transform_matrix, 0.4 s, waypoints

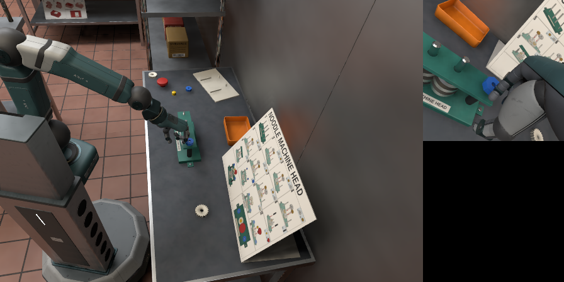R 145 -434 109, 0 0 -100, 16 -99 0, 22, tips 15 19 124, 15 69 125, 6 43 74. Base. Camera -543 -612 883, 68 5 -73, 15 -99 7
matrix: 0.987 0.161 -0.001 0.145 0.161 -0.987 -0.003 -0.434 -0.001 0.003 -1.000 0.109; gripper: 0.022; thumb: 0.015 0.019 0.124; index: 0.015 0.069 0.125; middle: 0.006 0.043 0.074
base: 0.000 0.000 0.000

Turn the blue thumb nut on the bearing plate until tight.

matrix: 0.979 0.202 0.004 0.167 0.202 -0.979 0.003 -0.436 0.004 -0.002 -1.000 0.109; gripper: 0.024; thumb: 0.016 0.019 0.124; index: 0.016 0.074 0.126; middle: 0.006 0.044 0.074
base: 0.000 0.000 0.001
